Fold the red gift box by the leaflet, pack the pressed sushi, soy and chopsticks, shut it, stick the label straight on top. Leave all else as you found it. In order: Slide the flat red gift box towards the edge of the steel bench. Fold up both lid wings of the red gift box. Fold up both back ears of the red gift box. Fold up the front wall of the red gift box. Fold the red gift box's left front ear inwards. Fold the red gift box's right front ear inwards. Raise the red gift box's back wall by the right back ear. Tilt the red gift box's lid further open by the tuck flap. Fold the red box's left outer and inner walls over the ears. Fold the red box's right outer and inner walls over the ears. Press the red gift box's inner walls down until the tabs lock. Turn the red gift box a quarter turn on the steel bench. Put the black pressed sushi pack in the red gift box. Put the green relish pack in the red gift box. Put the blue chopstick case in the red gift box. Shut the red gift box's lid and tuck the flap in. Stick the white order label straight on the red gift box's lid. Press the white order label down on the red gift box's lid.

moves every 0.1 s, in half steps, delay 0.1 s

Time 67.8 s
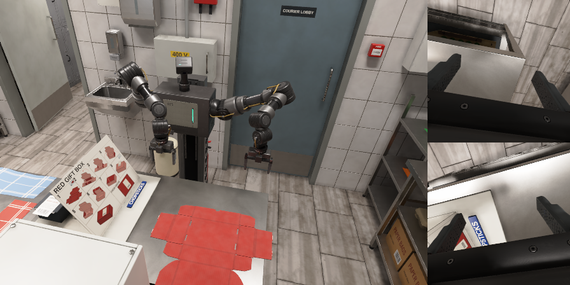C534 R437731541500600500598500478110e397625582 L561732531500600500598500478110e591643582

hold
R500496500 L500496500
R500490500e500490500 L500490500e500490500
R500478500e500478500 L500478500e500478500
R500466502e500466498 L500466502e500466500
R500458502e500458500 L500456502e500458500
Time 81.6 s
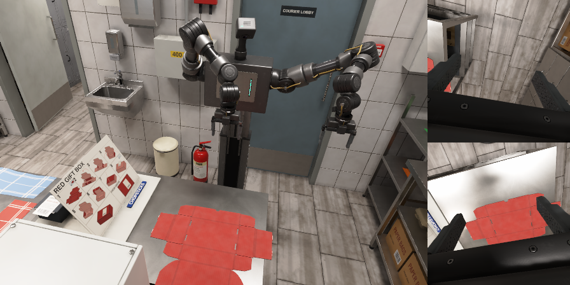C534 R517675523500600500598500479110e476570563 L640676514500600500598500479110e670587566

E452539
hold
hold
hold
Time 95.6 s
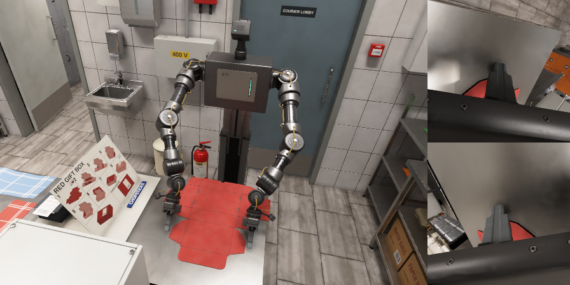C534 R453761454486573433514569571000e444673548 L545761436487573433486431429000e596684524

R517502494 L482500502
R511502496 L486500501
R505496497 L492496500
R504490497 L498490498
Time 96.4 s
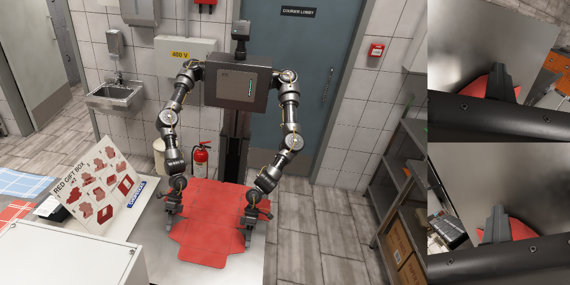C534 R455759453486573433514568572000e444671547 L542759436488573433486432428000e596683523

R525462495 L475460505
R533462493 L467462507
R542464493 L461464508
R540470494 L461472510e484486493
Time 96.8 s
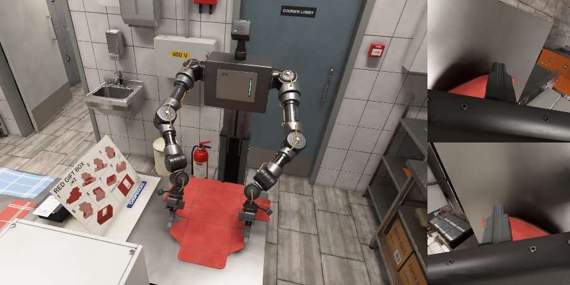C534 R457753453486573433514568572000e442665545 L541753436489573433486432428000e597681522

R542488493 L457488509e477488497
R543506493 L455508511
R547522499500496490500 L457550517
R546530503500492482500 L461584520
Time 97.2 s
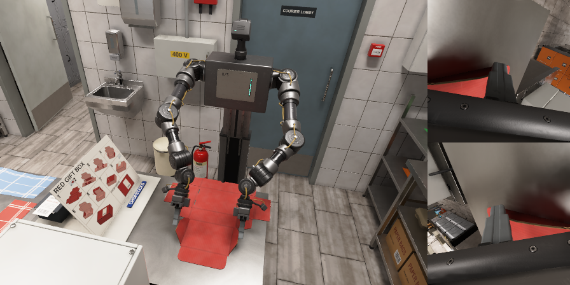C534 R464747451486572432514569571000e445663544 L533747438488572432487431429000e593679520

R546538503501486473500 L473594520506504499500
R545542493502484469500 L475594519
R475514479504504507500 L497492464498496500505 B500500500
R459480480 L507430454
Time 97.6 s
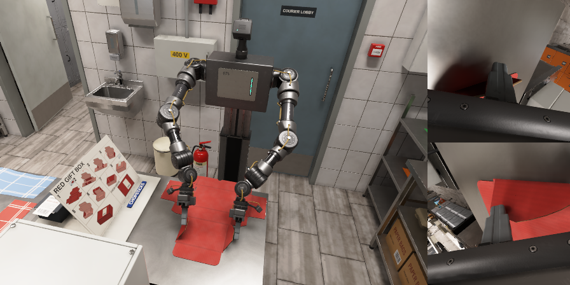C534 R474750453501572430519568570000e444667546 L530758442487572432487431429000e587685524

R477470499 L519440482
R509490514
L508494509
hold
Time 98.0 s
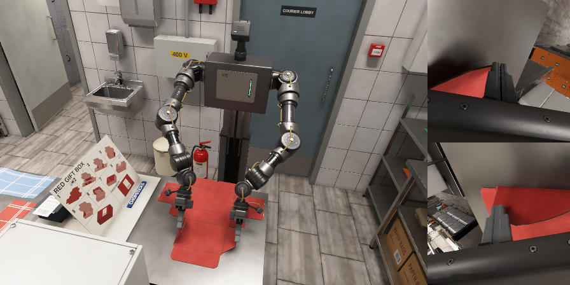C534 R469748450492571431517570570000e445665544 L531750436489569428490427432000e591681522

L493508493
R495506495 L495506495
hold
hold
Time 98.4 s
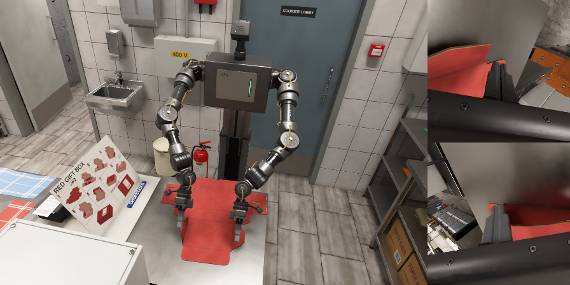C534 R468749450492572431517569570000e445665544 L530750435489569429490428432000e590681522

hold
hold
R496508501501492494500 L534496507504496499500
R497512505502484489500 L569492519508494498500
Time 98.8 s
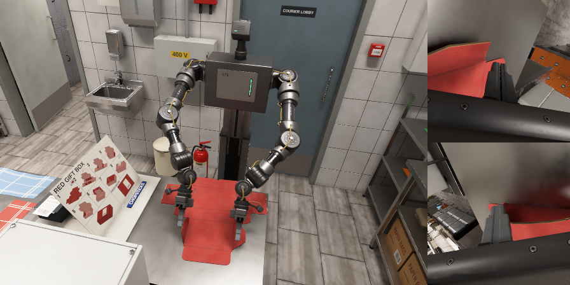C534 R469748450492571430517570570000e445665544 L531749436489569428490427432000e590681522

R494514511503480485500 L592500532510492498500
R500510512501478485500 L582514540508492498500
R498506509500486490500 L553516530506494499500
L521508512
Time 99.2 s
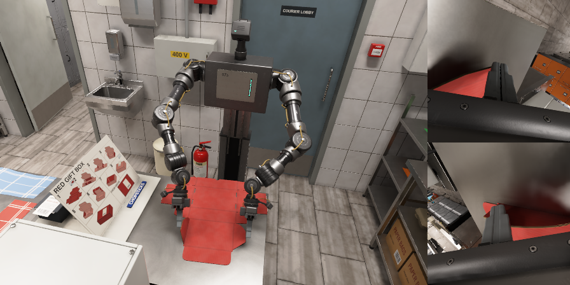C534 R468750452505573431514567572000e439666547 L545750441493573432492431428000e605682523

hold
hold
hold
hold
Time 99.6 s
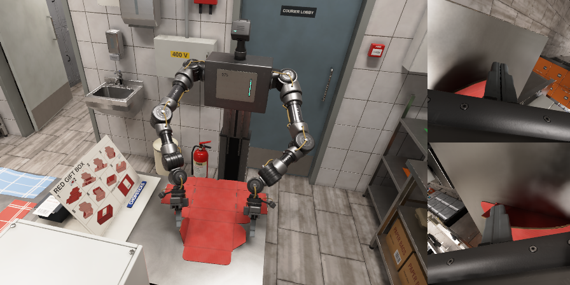C534 R468751452509572431514567573000e437666547 L547751443493573432493432427000e607683523

L497516505498498500500
R500502500500498498500 L491530508
R500512500501496494500 L479526508500498500500
R500522502500494490500 L472502504
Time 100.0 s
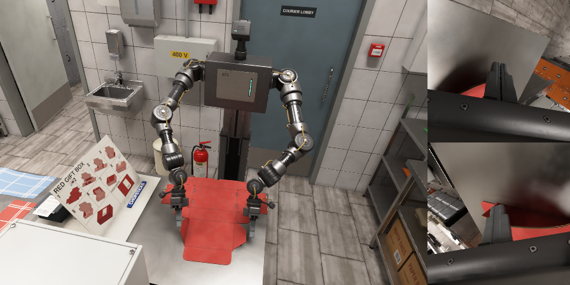C534 R468750452509572431513567573000e437666547 L547753443494573432494432427000e606684524

R507528503500494492500 L470486504e476490495
R513526502 L472478504
R520520500 L470476504
R522514500 L472480502
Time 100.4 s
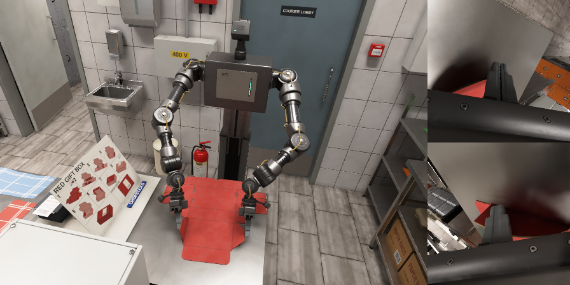C534 R468755452515572432514567573000e439670548 L542753444494573432494432427000e602683523

R518506498 L468486502
R512502500 L464496505500502502500
R506500501 L464510512502504508500
L465518517502506518500
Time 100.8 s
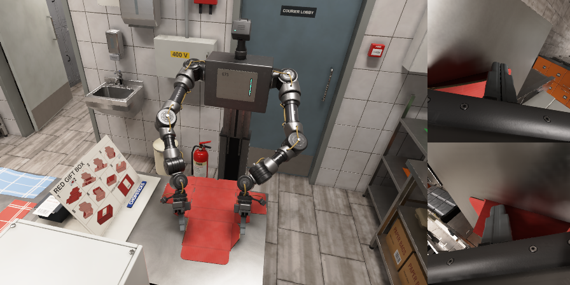C534 R472757452515572432514567573000e442672548 L537749444494573432494432427000e598683523

L462514516503510526500
L459508510504512530500
L450514506506514529500
R502502498 L444518503504514530500
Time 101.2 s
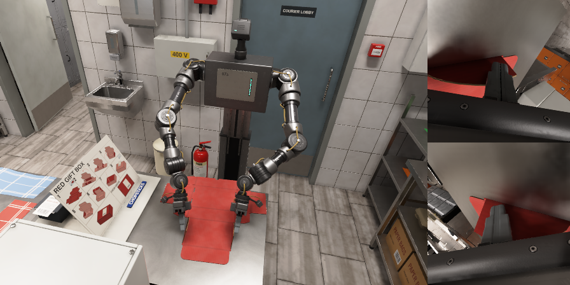C534 R472757452515572432514567573000e442671548 L529751447480572434500433426000e599685524

L446526505503512524500
R502500500 L456532505504508518500
R508490500500502502500 L470530504502504510500
R516480499501502504500 L482524504
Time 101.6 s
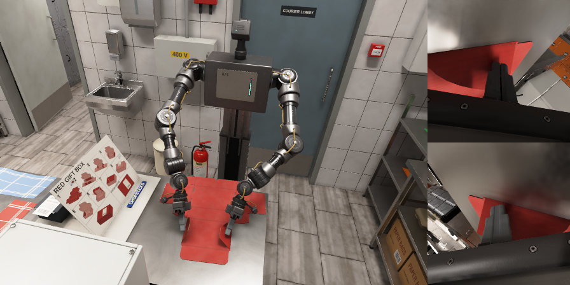C534 R472757452515572432514567573000e442671548 L520755448465570437505435424000e595688526

R532476498500500500500 L492518502
R546480497500496492500e511488492 L496512501
R556496495499492484500e519502494 L498510500
R552510494500492480500e526518499
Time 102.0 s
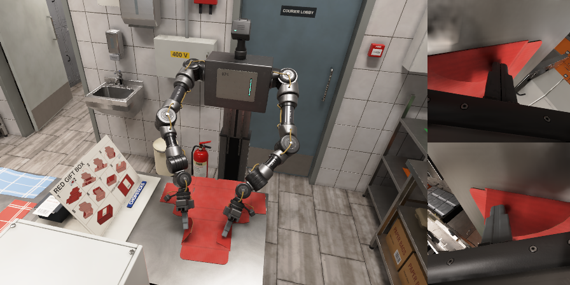C534 R477753452515572432514566573000e443669547 L517759448462569438506435424000e592690528

R542524496500494482500
R534528495502496487500
R520526498
R514520499500498498500
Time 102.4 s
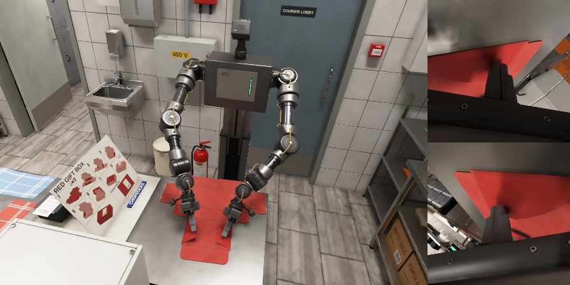C534 R485755451525570433518565574000e449673547 L517759448462569438506435424000e592690528

R506512499
hold
hold
hold
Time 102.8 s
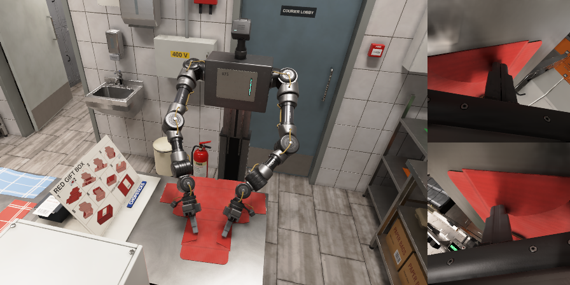C534 R487758451526569433519565574000e451675547 L517759448462569438506435424000e591690528

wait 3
R502502500 L500502500
R498478500 L506476501
R490450502 L513446502
R479418506 L523414503
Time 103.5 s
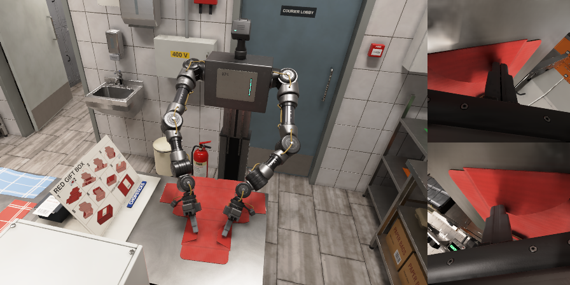C534 R487756451526569433519565574000e450674547 L518757448462569438506435424000e593689527

R469408521502500502500 L534404516502500498500e571466479
R452426546508502509500e410424508 L557426537506498491500e577470486
R433460573513504516500e415432515 L577460558511494482500e573482495
R421490585517506521500 L592492569513494475500e564494505
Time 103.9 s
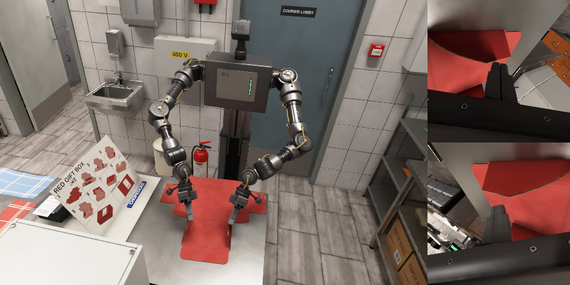C534 R480741457523572435517563576000e434662547 L525741453465572440504437423000e606684524

R418504586517506525500 L596504570513494473500e555498509
R415518585517508525500 L599518567512492471500
R415528583519508525500 L599528566512492471500
R416544578519508525500 L596544562514492471500
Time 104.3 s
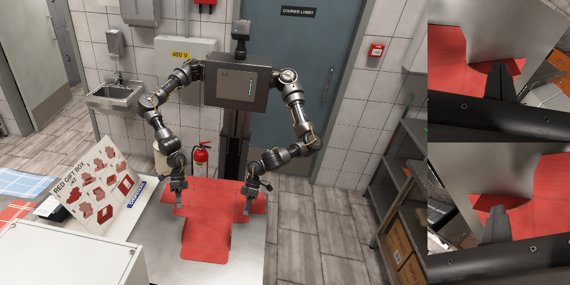C534 R466741471511580441512558581000e421653551 L541742464479580444498442418000e617683526

R424550569517506523500 L586550554513494473500
R450540545511504516500 L558540533509494482500
R475518519
L507504503
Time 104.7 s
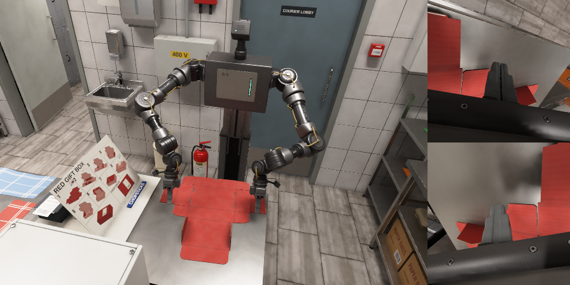C534 R452750484496586450508550586000e417654555 L557750475495586449493449414000e622686529

hold
hold
R501520504 L492518502502502500500
R499538506500502500500e512520498 L484538501
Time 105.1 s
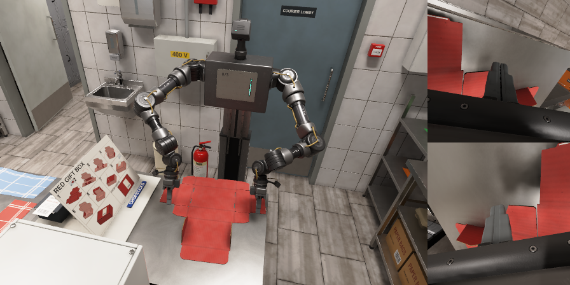C534 R452750484496587450508550586000e417654555 L557750475496586450493450414000e621686529

R498552511 L480552502
R499548506500502500500 L480550502500502500500
R501540506 L484538503
R509526502 L486524503
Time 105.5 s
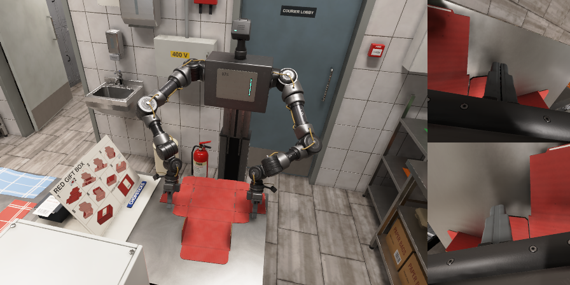C534 R452759486495587451509550586000e419659555 L554759475495587451492451413000e619689530

R512512500 L488512502
R516504499 L486506503
R514502497 L486502501
R512502498 L487502498
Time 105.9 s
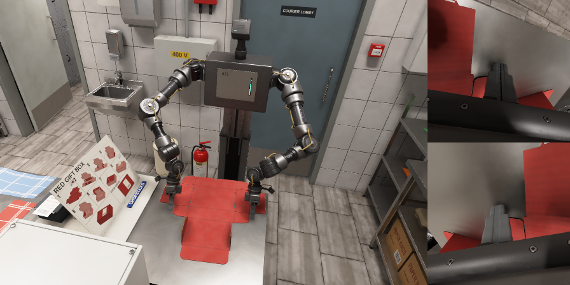C534 R454761486495587450508550586000e421661554 L552761476495587450492450414000e617690530

R504496497 L491496498
R504490497 L491490498
R505480497 L492480500
R510472498 L490472502
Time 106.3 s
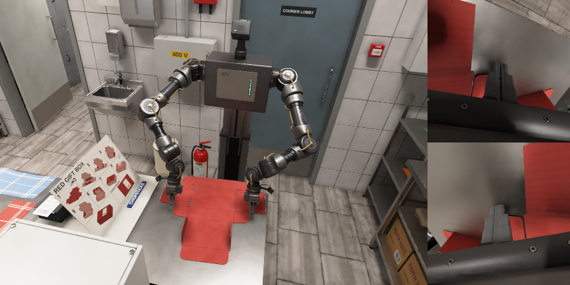C534 R454761486495587451508550586000e421661554 L551761476496587451491450414000e616690530

R514464499 L486464503
R520460500 L480460502
R526458497500500498500 L472458504
R534460497499500496500e506474489 L466458503
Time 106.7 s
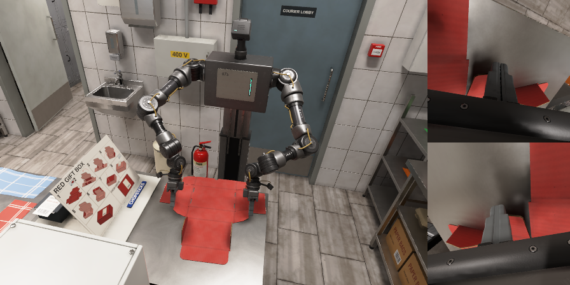C534 R455755486494587451508550586000e420657553 L550755476496587450492450414000e614689529

R540474504500496488500e497482496 L460466504
R547492509500494478500 L458478504
R553514510499490467500 L454492505
R562530506499488464500 L450508506
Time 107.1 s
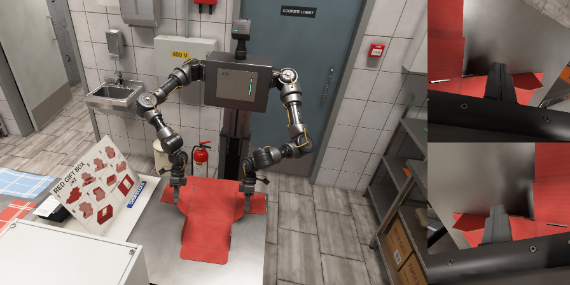C534 R461748486501586449512551585000e419653553 L543747476496586450492449414000e608688527

R562552504502488471500 L451524512504504511500
R558570504506490480500 L455538519506508521500e517516511
R546580507 L461546518510512529500
R503510483502500502510 L512512479503498495500 B500500500
